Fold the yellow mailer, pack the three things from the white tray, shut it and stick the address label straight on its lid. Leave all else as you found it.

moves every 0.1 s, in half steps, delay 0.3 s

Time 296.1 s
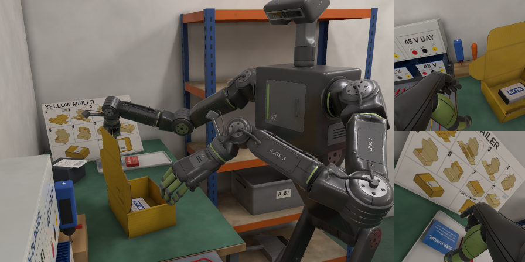C515 R400618616500600500466500594058t515497624i515597625m506544574r490540566l479539559e484585591 L486596456470588537586508550063t514492624i521414625m504414625r487413621l473411609e582581408

R502534498t500501500i501500500m501500500r499500500
R504516499t500505501i500495501m500500499r500500499
R504502499t500509501i500491501m500500497r500500497l500501498
Rt500498500i500501500m500500501r500500501l500501500
Ri500504499r500500501l500500501
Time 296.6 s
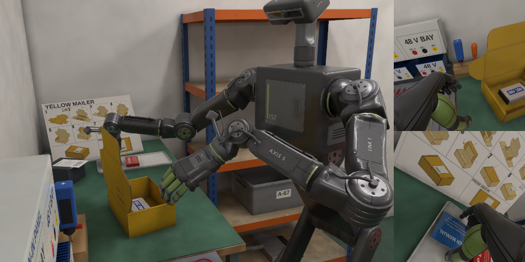C515 R399634615500600500466500594054t515500625i516595626m506544574r490540566l479539559e486589589 L485596456470588537586508550063t514492624i521414625m504414625r487413621l473411609e582581408

Rt500493499m500500502
Rt500497499
hold
hold
hold
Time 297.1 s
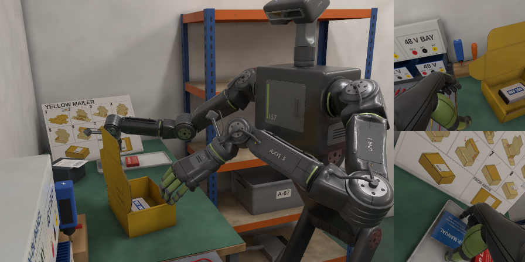C515 R400634615500600500466500594055t515499625i515595626m507544574r490540566l479539560e486589589 L485596456470588537586508550063t514492624i521414625m504414625r487413621l473411609e582581408

R502498498
R502500498
R505500497
R504498499
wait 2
R502500498
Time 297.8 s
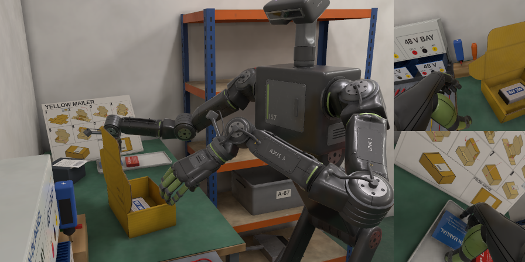C515 R400635615500600500466500594056t515498624i515595626m506544574r490540566l479539560e486589589 L485596456470588537586508550063t514492624i521414625m504414625r487413621l473411609e582581408

R502502498
R504502499
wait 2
Rt500504501i500497501
R504500499t500509501i500492501m500500498r500500498l500501498
R504498499t500513501i500488501m500500497r500500497l501500497
Rt500512501m500500497
Rt501509500i501491500m500500497r500500497l501501497
Rt501508500i501492500m500500497r500500497l501500497
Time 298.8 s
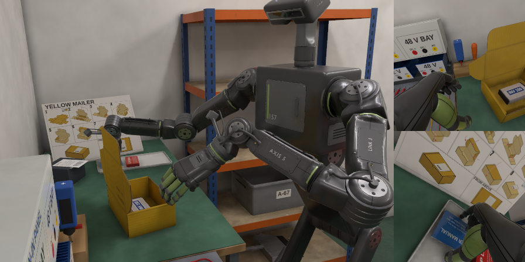C515 R399635615499600500466500594054t515499625i515594626m506544574r490540566l479539560e486589589 L485596456470588537586508550063t514492624i521414625m504414625r487413621l473411609e582581408

Rm500500497
Rt500509500i500491500m500500497r500500497l500500498
R502498498m500500497l500500498
R504486499m500500497r500501497l500500498
R504466499
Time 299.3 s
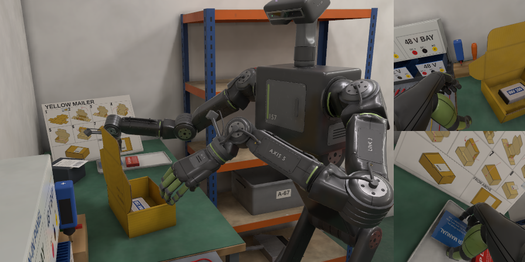C515 R400635615500600500466500594044t515506625i515587626m506544568r490540561l479539555e486589589 L485596456470588537586508550063t514492624i521414625m504414625r487413621l473411609e582581408

R504442501m500500497l500501499
R504432499m500501498r499501498l500501499
R504452499
hold
Rm500501499r500502499l500501499
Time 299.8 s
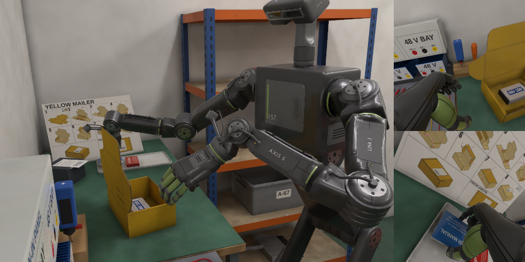C515 R400628615500600500466500594044t515507625i515587626m506544565r490541558l479540552e486588590 L485596456470588537586508550063t514492624i521414625m504414625r487413621l473411609e582581408

hold
R504496493500498500500
R520490463500484500500
R538484428500470500500
R545482414500466500500e541546511
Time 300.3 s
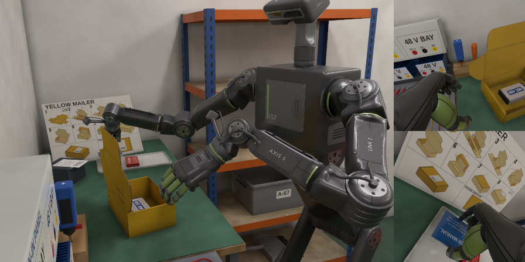C515 R400623615500600500466500594044t515507625i515587626m506545563r490543556l478541551e485587590 L485596456470588537586508550063t514492624i521414625m504414625r487413621l473411609e582581408

R546482412500464500500
R545482414500464498500
R543482413500464498500
R543484413498464500500
R545484414498464500500
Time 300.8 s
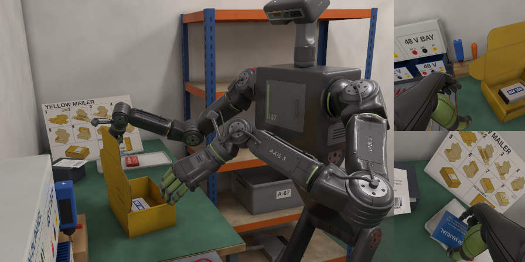C515 R410619595499600500441499581045t515507625i515587626m506545562r490543556l478541551e496599592 L486596456470588537586508550063t514492624i521414625m504414625r487413621l473411609e582581408

R545482414500464498500
R545482414500464498500
R543482413498464500500
R543484413498464500500e505508489
R543484417500464500500
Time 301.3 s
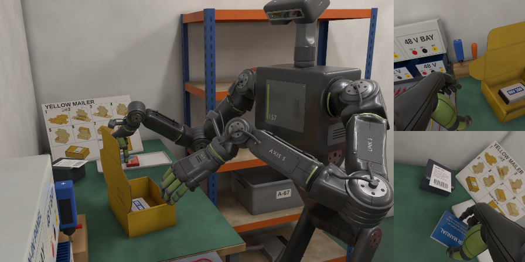C515 R420615574500600500419499559045t515507625i515587626m506545562r490543556l478541551e500604591 L485596456470588537586508550063t514492624i521414625m504414625r487413621l473411609e582581408

R540486419500464500500
R537488422498464498500
R537490426498464498500
R534492430500464500500
R531494431500466500500
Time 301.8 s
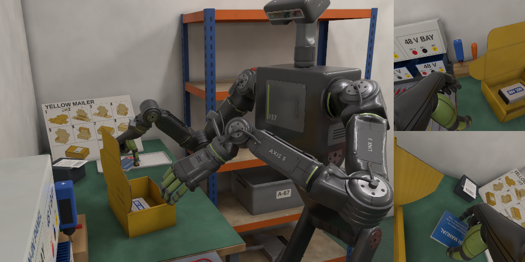C515 R433611548499600500403499525045t515507625i515587626m506545562r490543556l478541551e502607586 L485596456470588537586508550063t514492624i521414625m504414625r487413621l473411609e581581408

R529494433498466500500
R528496437498464500500
R528498438500464500500
R526498436500464500500
R527498434498464500500
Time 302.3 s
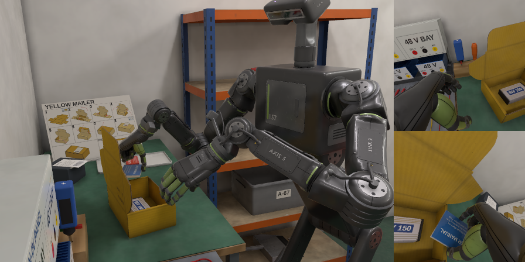C515 R440610531500600500400500495045t515507625i515587626m506545562r490543556l478541551e501608581 L485596456470588537586508550063t514492624i521414625m504414625r487413621l473411609e581581408

R527504434498466500500
R525518434498472500500
R520534435498480500500
R514552454500490500500
R507564477
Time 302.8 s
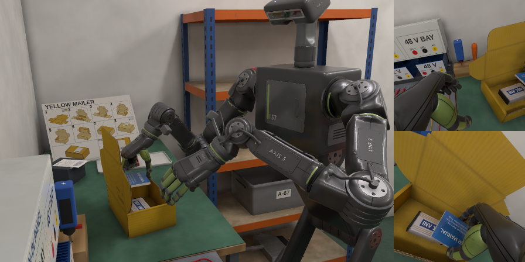C515 R447611513500600500408500461045t515507625i515587626m506545562r490543556l478541551e500608575 L486596456470588537586508550063t514492624i521414625m504414625r487413621l473411609e581581408

R504556493
R502542498t500507500i501493500
R502520502t500502500i500498500
Rt500499500i500501500
R502500502t500498500i500502500
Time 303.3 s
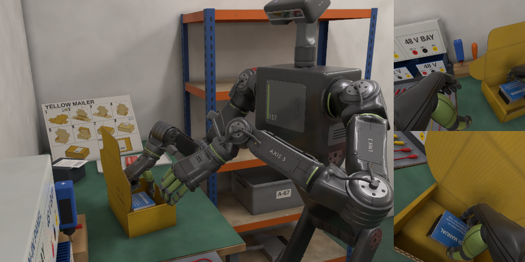C515 R450625502500600501412500453045t515507625i515587626m506545562r490543556l478541551e505612572 L486596456470588537586508550063t514492624i521414625m504414625r487413621l473411609e581581408

Rt500498500
hold
hold
Rt500498500i500502500m500499503r500498502l500499501
Rt500497500i500503500m500499505r500498504l500499503
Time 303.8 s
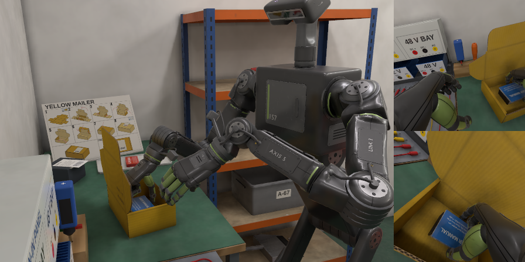C515 R450628502500600500412500453048t515504625i515589626m506545562r490543556l478541551e507613573 L486596456470588537586508550063t514492624i521414625m504414625r487413621l473411609e582581408

Rm500500506r500499504
Rt500498500i500502500m500500506r500499503l501499506
Rt500498499m500500505r500499505
Rm500499505r500499505
R500498500i500501499r500499505l500500502
R500500502r500500502l500500502
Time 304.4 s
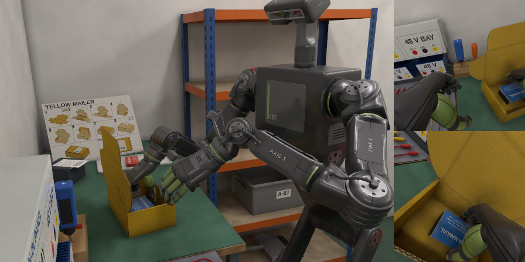C515 R450628502500600500412500453052t515501625i515593626m506545570r490541560l478540556e507613573 L486596456470588537586508550063t514492624i521414625m504414625r487413621l473411609e581581408

Rm500500501r500500502
hold
hold
R504458501
R503420507
R498416528
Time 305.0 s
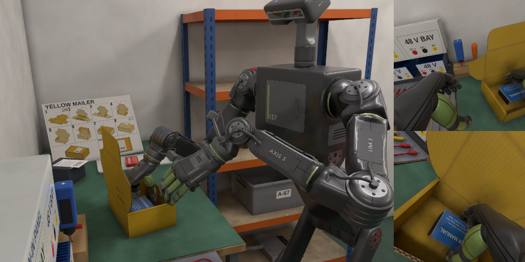C515 R450628502500600500412500453053t515500624i515594625m506544574r490540566l478539559e507613573 L486596456470588537586508550063t514492624i521414625m504414625r487413621l473411609e581581408

R490434555
R478460575e483480551
R467482587e492482564
R460494591
R458498591
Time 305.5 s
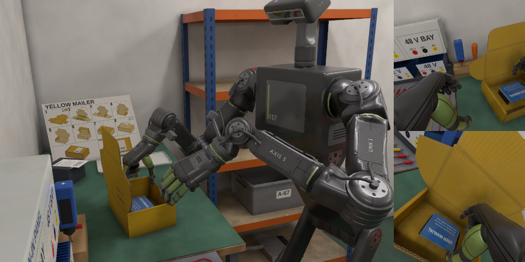C515 R449612508500600500412500453054t515500624i515594625m506544574r490540566l478539560e501609574 L486596456470588537586508550063t514492624i521414625m504414625r487413621l473411609e582581408

R458498589
R462498582
R479498551
R494496517
hold
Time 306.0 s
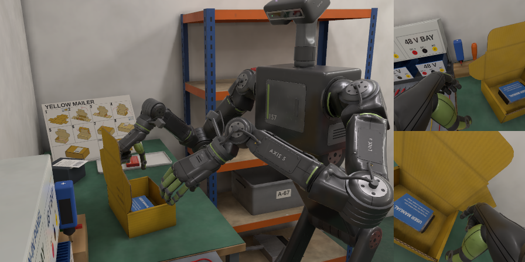C515 R436610535500600500412500453054t515500624i515594625m506544574r490540566l478539560e501603594 L485596456470588537586508550063t514492624i521414625m504414625r487413621l473411609e582581408

hold
hold
hold
R504498499
R504500499
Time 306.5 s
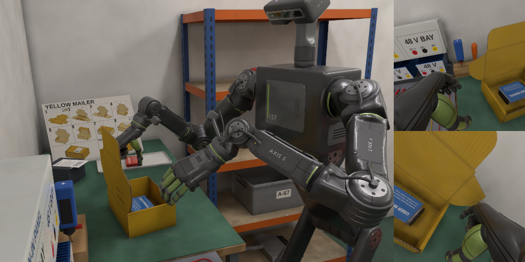C515 R434610539500600500412500453054t515500624i515594625m506544574r490540566l478539560e501603596 L485596456470588537586508550063t514492624i521414625m504414625r487413621l473411609e582581408

hold
hold
hold
Re503510484
Re508524463
R502496498e510530447
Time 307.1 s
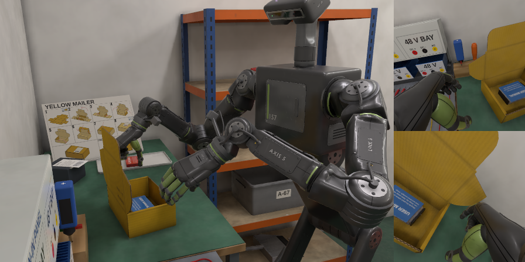C515 R435610539500600500412500453054t515500624i515594625m506544574r490540566l478539560e501603596 L485596456470588537586508550063t514492624i521414625m504414625r487413621l473411609e582581408

R502496498e511528441
Re511524441
Re509518449
hold
hold
